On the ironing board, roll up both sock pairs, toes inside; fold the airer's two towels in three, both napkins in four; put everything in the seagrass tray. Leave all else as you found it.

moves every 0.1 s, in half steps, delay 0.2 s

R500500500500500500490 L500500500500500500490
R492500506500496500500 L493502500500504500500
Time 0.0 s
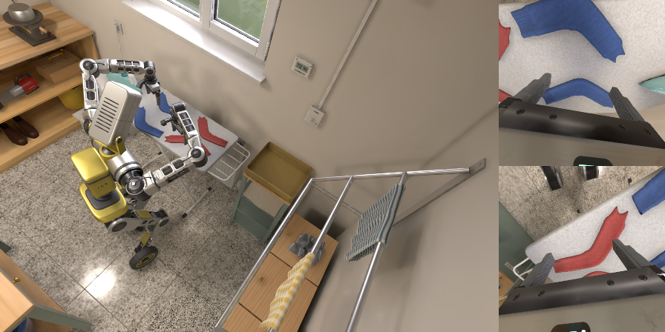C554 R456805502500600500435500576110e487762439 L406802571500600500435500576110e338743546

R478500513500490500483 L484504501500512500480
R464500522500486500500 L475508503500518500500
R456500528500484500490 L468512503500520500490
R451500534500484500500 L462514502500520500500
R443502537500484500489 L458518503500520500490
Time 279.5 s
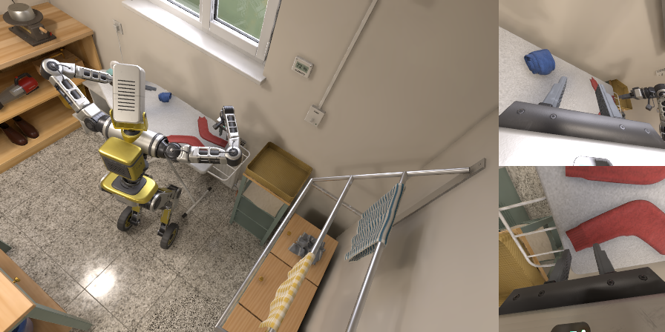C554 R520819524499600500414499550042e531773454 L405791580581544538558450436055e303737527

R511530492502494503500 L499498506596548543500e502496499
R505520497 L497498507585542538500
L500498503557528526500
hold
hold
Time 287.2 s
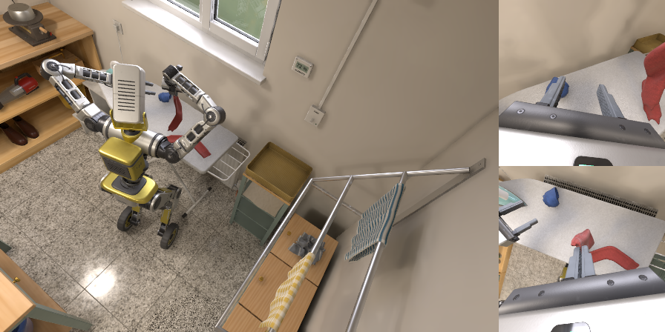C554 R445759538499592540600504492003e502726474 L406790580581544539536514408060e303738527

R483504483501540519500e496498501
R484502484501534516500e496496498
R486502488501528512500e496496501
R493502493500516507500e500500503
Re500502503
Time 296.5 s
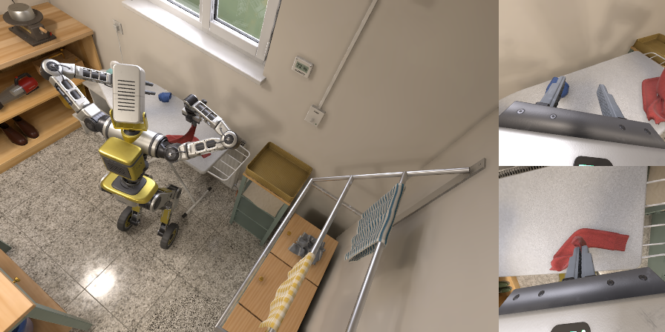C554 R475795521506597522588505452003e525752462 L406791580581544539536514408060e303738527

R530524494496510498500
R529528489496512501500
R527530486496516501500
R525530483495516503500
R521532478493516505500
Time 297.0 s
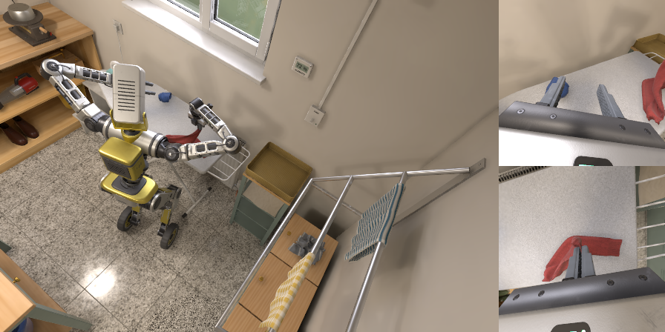C554 R483802520508598517583503445003e527756459 L406791580581544539536514408060e303738527

R518532477493514505500
R512520486497510502500
hold
hold
hold
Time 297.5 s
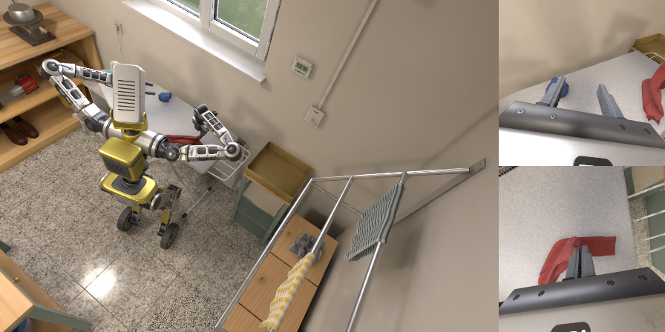C554 R488808516507599512576503435003e529763453 L406791580581544539536514408060e303738527

R491484504502494499500
R483468507502490496500
R479462508504490495500
R478464510504488495500
R478466513504488495500
R477468516504486495500e487464516
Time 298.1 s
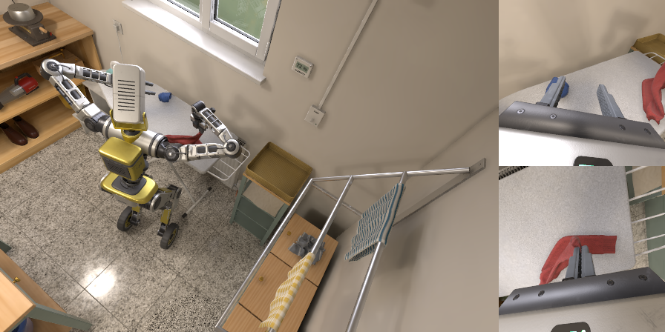C554 R485803517509599514579502439003e528760456 L406791580581544539536514408060e303738527

R478472518505486497500
R478476520505484497500
R477478523505484497500
R476480524504482495500
R475482527504482495500
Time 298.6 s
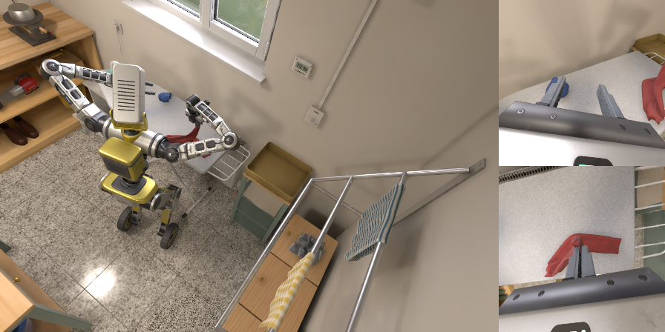C554 R479795521511597520587500450003e525752461 L406791580581544539536514408060e303738527

R478484528507482495500
R485490518505488497500
hold
hold
hold
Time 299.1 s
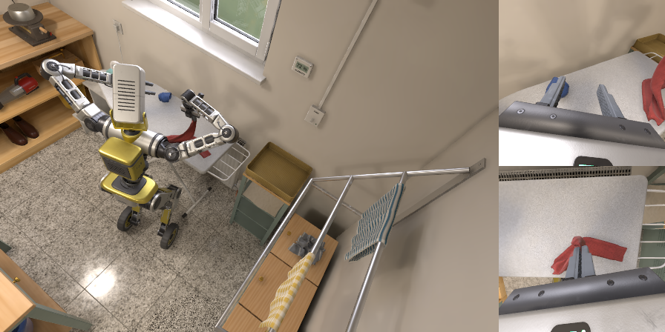C554 R473791527512596525593498463003e521746467 L406791580581544539536514408060e303738527

R496490515500496500500
R490484531500492500500
R488486535502490499500
R492496530503492500500
R496510522503494500500
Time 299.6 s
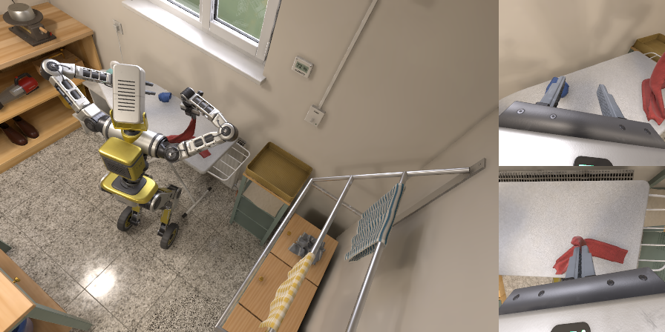C554 R472789530511596525594498466003e520745470 L406791580581544539536514408060e303738527

R501524516502496499500
R505532504
R508536494500502500500
R509534484498506504500
R508530477496508505500e511512480
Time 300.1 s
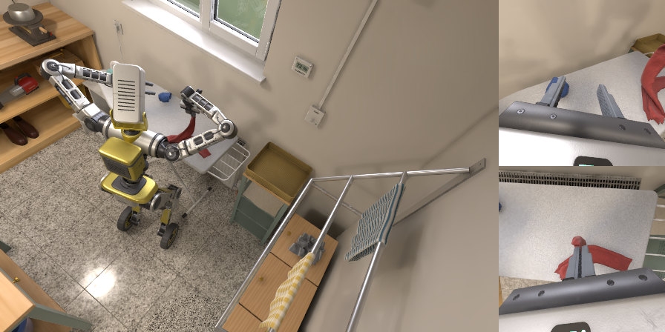C554 R471792535510596527596498471003e520746473 L406791580581544539536514408060e303738527

R511526470496512505500
R512522465495514506500
R514522461495514506500
R513522459493516505500
R514522461493516505500
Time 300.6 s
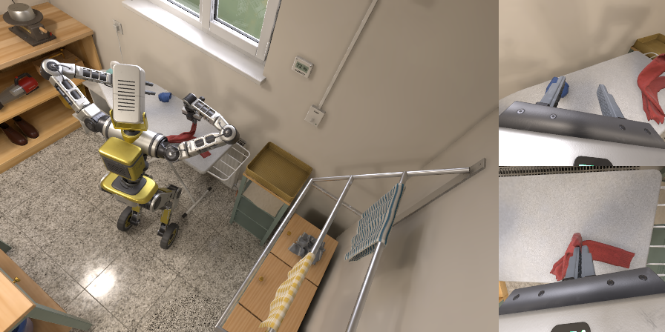C554 R474800529508597524593501462003e523750468 L406791580581544539536514408060e303738527

R515522462492516506500
R518522466492518506500
R516524467492518503500
R517524469494518502500
R515524470494516502500
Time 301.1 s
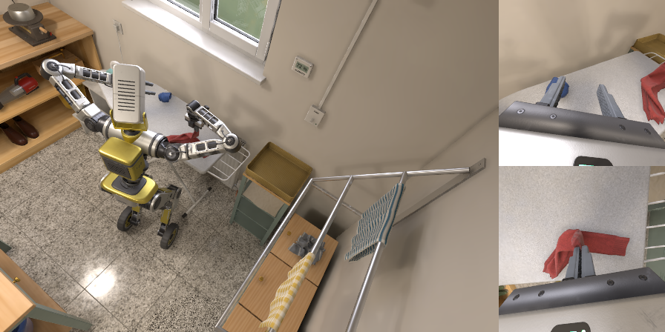C554 R478806519506598517586503449003e527757460 L406791580581544539536514408060e303738527

R511514480496512501500
hold
R500500500
hold
R502502499
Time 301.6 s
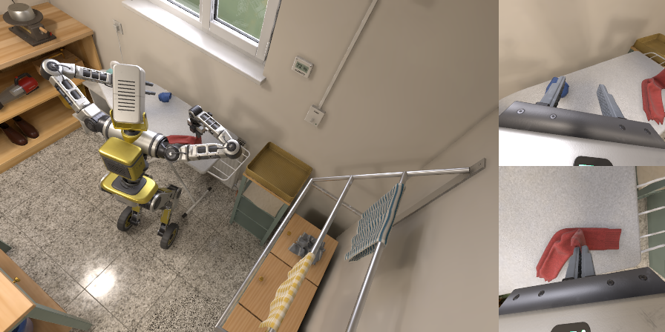C554 R481811513507599512579502439003e528761456 L406791580581544539536514408060e303738527

R509510491497506502500
R516520481493512505500
R520524476495514506500
R519524475495514506500
R519526475493512505500
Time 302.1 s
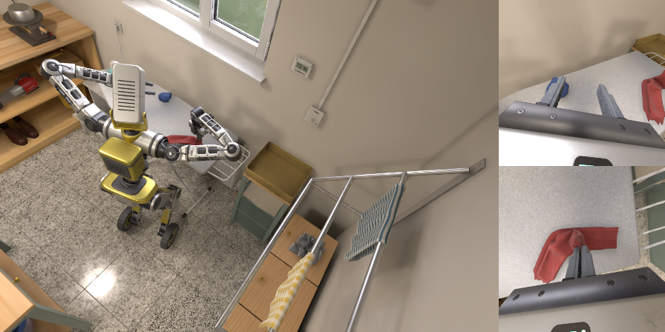C554 R483813511506599509576501435003e529764454 L406791580581544539536514408060e303738527

R520528476492512503500
R518528477492512503500
R517528479493510505500
R517528479495508503500
R515528480497506502500
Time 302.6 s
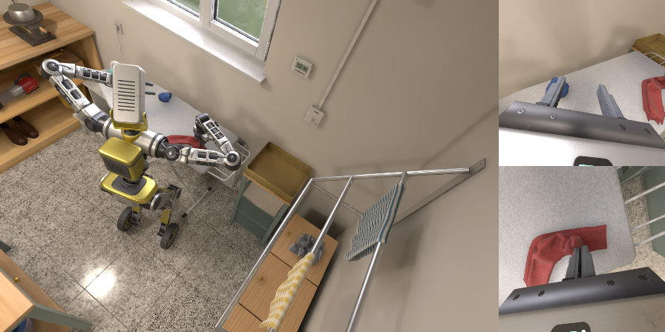C554 R488820504502600502568500427003e530773446 L406791580581544539536514408060e303738527

R515528482497504502500
R513526484
R514524485499502498500
R511522488500500497511
R507514493500500500500
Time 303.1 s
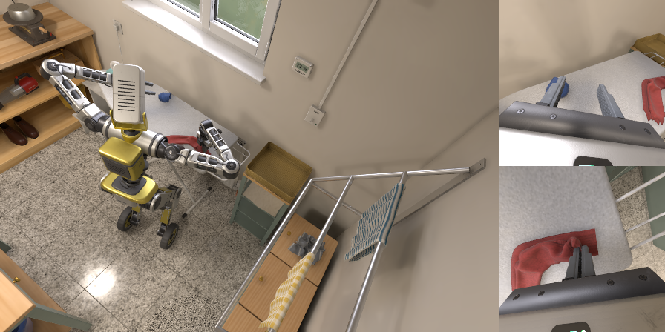C554 R492828499500600500565500424003e529780439 L406791580581544539536514408060e303738527

R502506496
hold
R500500500500500500514
R502498499
R503496498500500500514
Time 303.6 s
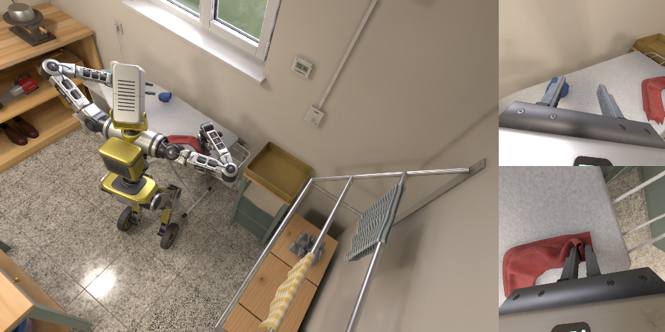C554 R493830498500600500565500424026e528783435 L406791580581544539536514408060e303738527

R503494498
R504494495500500500513
R504496495
R502500496
R502500499
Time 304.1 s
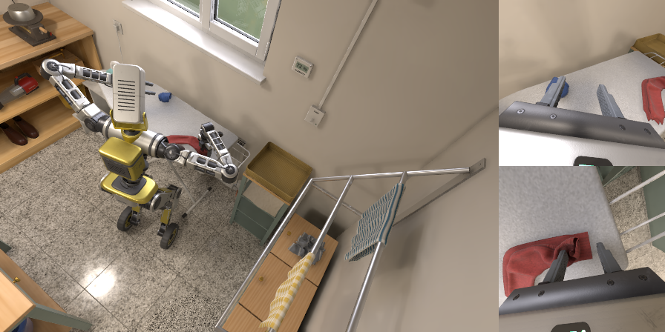C554 R494829497500600500565500424054e528784434 L406791580581544539536514408060e303738527

hold
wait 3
R498508501504500502497
R498516504506500505496
R498520504507500507500
R499516506507500507493
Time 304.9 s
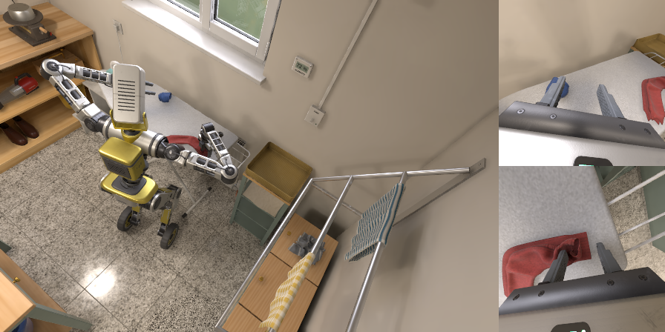C554 R494830497499600501565501424051e528785433 L406791580581544539536514408060e303738527

R496510505505500504500
R496504505503500500494
R496500505500500500500
R495500503500500500494
R493500505
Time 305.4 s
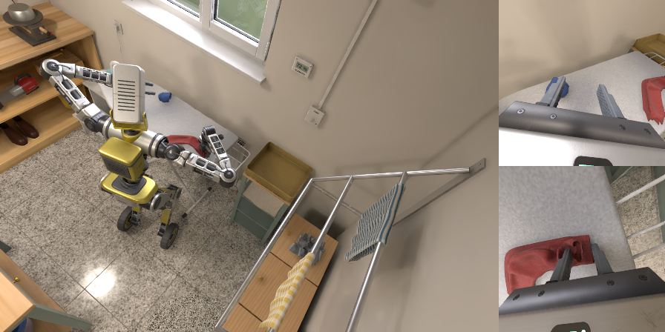C554 R494833498495600506565508424037e526788430 L406791580581544539536514408060e303738527

R495500506500500500494
R495500506
R495500506500500500494
R495500506
R495502503500500500494
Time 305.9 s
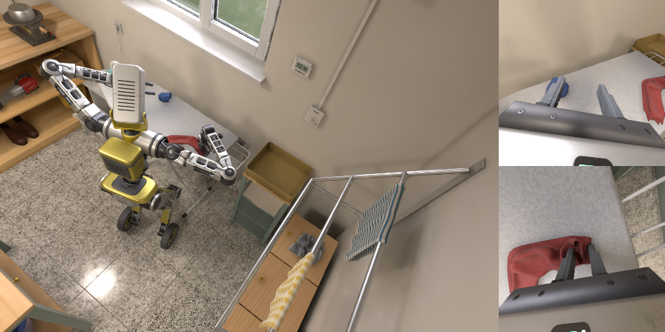C554 R492833500495600506565508424025e527786432 L406791580581544539536514408060e303738527

R495500503
R495500506500500500487
R495500506
R496502505
hold
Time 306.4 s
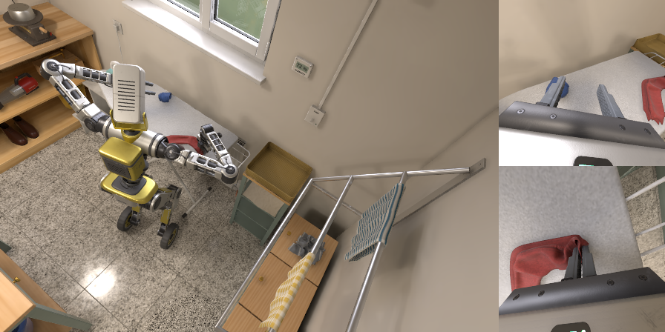C554 R491833501495600506565508424005e528784435 L406791580581544539536514408060e303738527

R498500501
hold
hold
R500478503500500497500
R499454506502502496500
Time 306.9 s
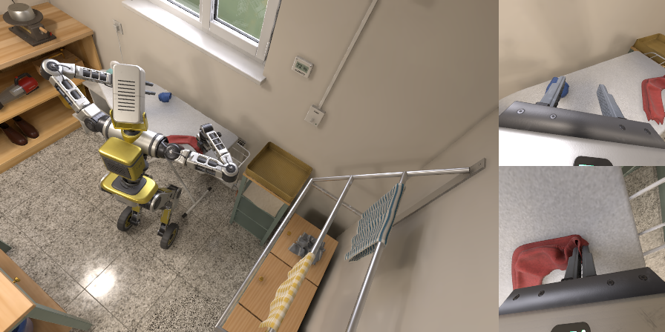C554 R490833501495600506565508424005e528783436 L406791580581544539536514408060e303738527

R499444508504502495500
R500442507504502495500
R500442507505502497500
R499442508505504497500
R499442508505504497500
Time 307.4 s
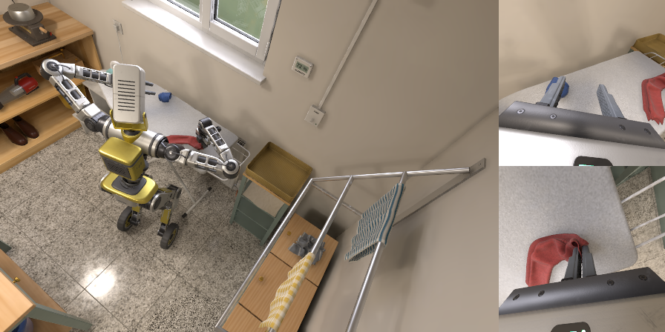C554 R490820503499600509564507424005e529780438 L406791580581544539536514408060e303738527

R499446508504502495500
R499466506
R498488501
hold
hold
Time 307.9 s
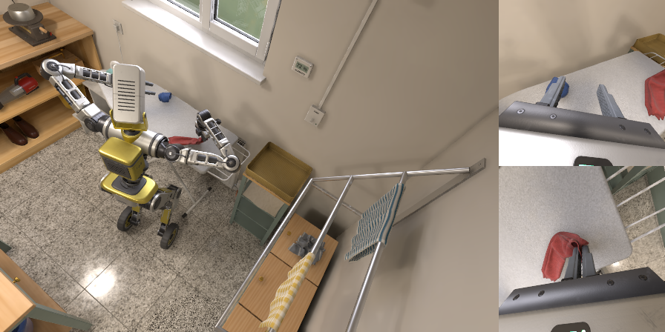C554 R490808505502599512563508423005e530774442 L406791580581544539536514408060e303738527

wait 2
R499476506503502498500e500482500
R497450510507502495500
R495436511508502494500
R494438512508504497500
R493438515510504498500
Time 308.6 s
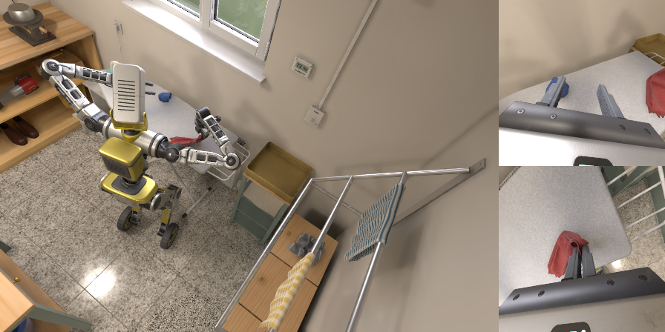C554 R489801506505599515563509423005e529771443 L406791580581544539536514408060e303738527

R493438517509504496500
R491438519510502498500
R490440521510502498500
R492442523513504498500e488462511
R489444527512504499500e485458510
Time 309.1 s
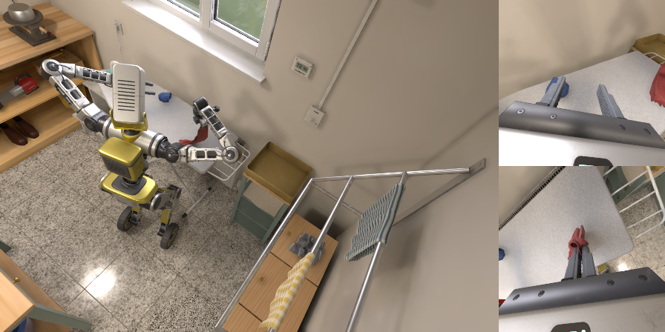C554 R487785510508597524561514422005e528761448 L406791580581544539536514408060e303738527

R486446529513504501500e486462515
R484446533514506502500
R483448539513506505500
R483452541513504505500
R482456544513504505500
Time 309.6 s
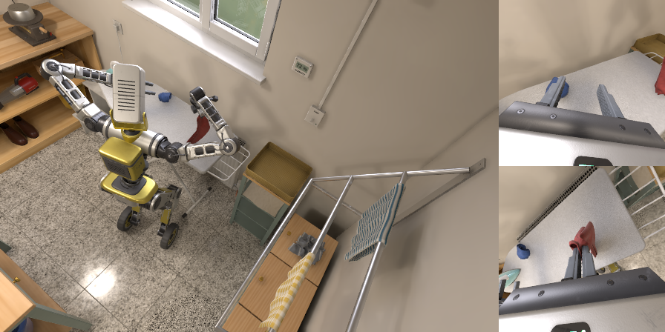C554 R484770518508594534557524421005e525751452 L406791580581544539536514408060e303738527

R480456548513506508500
R479458551511506509500
R478460552514506510500
R477464555514506510500
R476466556512506511500
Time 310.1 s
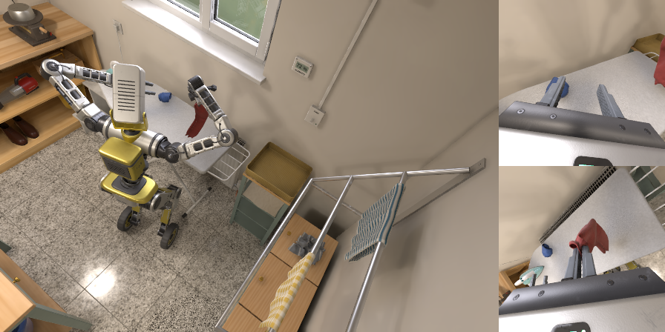C554 R479758530504590544551535422004e520743459 L406791580581544539536514408060e303738527

R475468559511504512500e480476527
R475470559511504512500
R475472559511504512500
R474474560511504512500
R475476562509504513500
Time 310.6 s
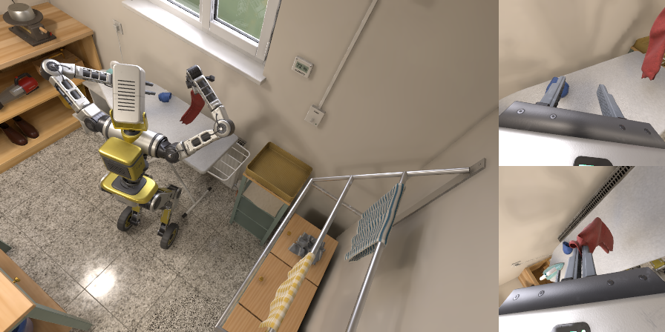C554 R472749545498585552544548424004e515737467 L406791580581544539536514408060e303738527

R474478560508504511500 L502500499500502500503
R474482560508504511500 L511504502500504500503
R474482560507504510500 L523506506500506500504
R475484562505504511500 L530508508499506498500
R474486560505504511500 L529508507499506498506
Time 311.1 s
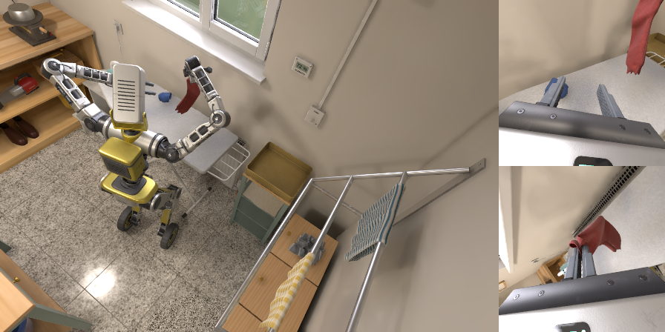C554 R465744561491581559535558426004e509733477 L407791580582544537535514407060e304737528

R474486560505504511500 L529508507499506498500
R474488557504502509500 L529508504500506500500
R480490548503502508500 L529508507498504501500
R484494536503502505500 L527508508497504500504
R486494529503502505500 L529508507499506498500
